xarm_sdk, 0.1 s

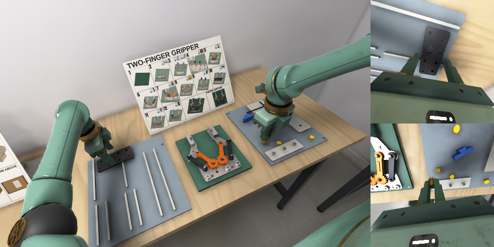R 426 -177 75, 0 0 -100, 11 -99 0, 11. L 625 336 43, 0 -11 -99, 100 0 0, 64. Base. Camera 161 178 556, 67 -20 -72, -39 -92 -10
right.set_servo_cartesian([426.4, -177.2, 75.0, 179.7, -0.2, 6.5])
right.set_gripper_position(88)
left.set_servo_cartesian([624.6, 336.0, 42.5, 180.0, 6.1, 90.0])
left.set_gripper_position(492)
base.move(0.0, 0.0, 0.0)

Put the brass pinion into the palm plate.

right.set_servo_cartesian([421.0, -115.7, 79.5, 180.1, 0.1, 9.0])
right.set_gripper_position(0)
left.set_servo_cartesian([624.4, 336.0, 42.6, 180.0, 6.1, 89.9])
base.move(0.0, 0.2, 0.0)
